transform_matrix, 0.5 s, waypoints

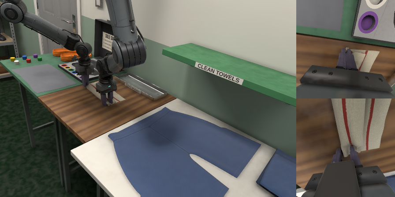R 228 -61 835, 9 0 -100, 100 -3 9, 29. L 245 174 838, 1 -1 -100, 100 -3 1, 4. Base. Camera -375 -827 1426, 67 55 -49, 68 -72 12
right matrix: 0.027 0.995 0.091 0.228 1.000 -0.027 -0.003 -0.061 0.000 0.091 -0.996 0.835; gripper: 0.029
left matrix: 0.029 1.000 0.006 0.245 1.000 -0.029 -0.006 0.174 -0.005 0.007 -1.000 0.838; gripper: 0.004
base: 0.000 0.000 0.000

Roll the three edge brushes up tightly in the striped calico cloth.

right matrix: 0.028 0.996 0.079 0.237 1.000 -0.028 -0.006 -0.062 -0.004 0.079 -0.997 0.833; gripper: 0.004
left matrix: 0.030 1.000 -0.002 0.245 1.000 -0.030 -0.002 0.174 -0.002 -0.002 -1.000 0.837; gripper: 0.002
